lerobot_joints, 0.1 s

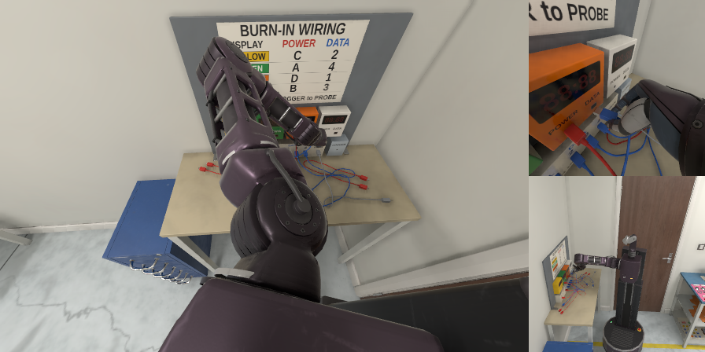R joints 114 54 109 115 -17 -39 -60, 3 -641 147, 27 -47 -84, -87 -49 0, 5, tips 10 26 105, 13 49 106, 6 38 53, -9 35 47, -18 35 43. Torso joints 695. Base. Head -78 52. Camera 65 -78 609, 13 -60 -79, -98 -21 0
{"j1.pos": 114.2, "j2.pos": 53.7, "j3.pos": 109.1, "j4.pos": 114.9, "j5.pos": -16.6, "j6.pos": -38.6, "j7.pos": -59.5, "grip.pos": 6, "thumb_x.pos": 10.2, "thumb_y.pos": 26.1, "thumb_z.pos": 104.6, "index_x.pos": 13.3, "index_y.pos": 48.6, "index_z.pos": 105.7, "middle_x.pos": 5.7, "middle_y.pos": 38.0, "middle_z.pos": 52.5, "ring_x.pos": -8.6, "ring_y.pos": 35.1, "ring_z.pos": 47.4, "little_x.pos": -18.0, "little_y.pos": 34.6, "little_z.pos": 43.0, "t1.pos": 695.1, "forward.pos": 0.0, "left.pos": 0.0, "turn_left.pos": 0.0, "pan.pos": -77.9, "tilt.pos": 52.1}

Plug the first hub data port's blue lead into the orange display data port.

{"j1.pos": 113.2, "j2.pos": 54.3, "j3.pos": 110.6, "j4.pos": 113.7, "j5.pos": -15.5, "j6.pos": -38.1, "j7.pos": -60.0, "grip.pos": 0, "thumb_x.pos": 14.6, "thumb_y.pos": 49.3, "thumb_z.pos": 95.9, "index_x.pos": 17.7, "index_y.pos": 25.7, "index_z.pos": 94.8, "middle_x.pos": 5.6, "middle_y.pos": 37.5, "middle_z.pos": 52.8, "ring_x.pos": -8.8, "ring_y.pos": 35.3, "ring_z.pos": 47.2, "little_x.pos": -17.7, "little_y.pos": 34.6, "little_z.pos": 42.9, "t1.pos": 695.2, "forward.pos": 0.1, "left.pos": -0.1, "turn_left.pos": 0.0, "pan.pos": -77.9, "tilt.pos": 52.1}
